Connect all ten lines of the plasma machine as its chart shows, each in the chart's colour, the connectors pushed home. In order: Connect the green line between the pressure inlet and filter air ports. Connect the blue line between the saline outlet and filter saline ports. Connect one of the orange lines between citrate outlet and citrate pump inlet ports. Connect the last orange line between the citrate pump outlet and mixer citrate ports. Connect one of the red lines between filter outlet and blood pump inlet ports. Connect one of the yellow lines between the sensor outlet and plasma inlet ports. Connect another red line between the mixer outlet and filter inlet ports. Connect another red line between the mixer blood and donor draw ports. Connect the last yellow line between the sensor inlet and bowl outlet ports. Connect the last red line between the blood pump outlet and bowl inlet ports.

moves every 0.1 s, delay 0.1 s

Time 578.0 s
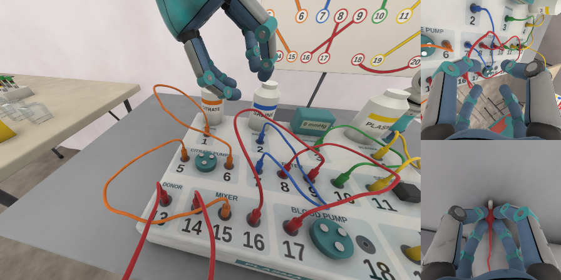C540 R627576340503598519418513445013t500486622i513500622m500512623r485500622e631481270 L512514299562579498555459573040t500527623i527500623m500473623r473500623e415441293 E500541

hold
hold
R500496499
R500491500500501499500
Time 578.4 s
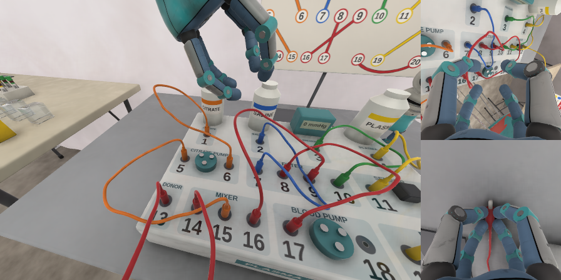C540 R627576339503598519418513445013t500486622i513500622m500512623r485500622e631481270 L512514299562579498555459573040t500527623i527500623m500473623r473500623e415441293 E500541

R502484500501501499500
R506481499
R517484498501501500500
R528488497
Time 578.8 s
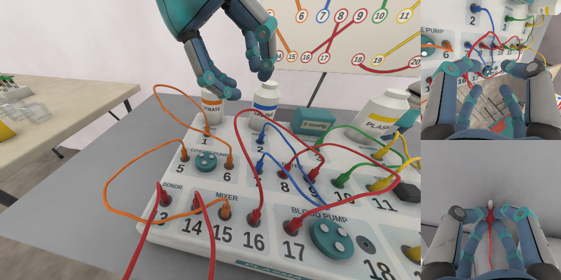C540 R628571339504598520417515446013t500486622i513500622m500512623r485500622e633477268 L512514299562579498555459573040t500527623i527500623m500473623r473500623e415441293 E500541

R536492495
R540495494
R543496494
R543496494
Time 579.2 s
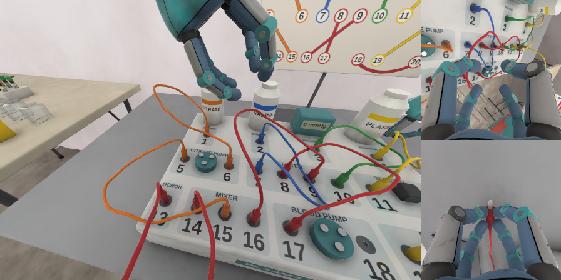C540 R643568338504598520417515446013t500486622i513500622m500512623r485500622e636477265 L512514299562579498555459573040t500527623i527500623m500473623r473500623e415441293 E500541

R542496493
R540496492
R535496486500502499500
R528498477500505499500
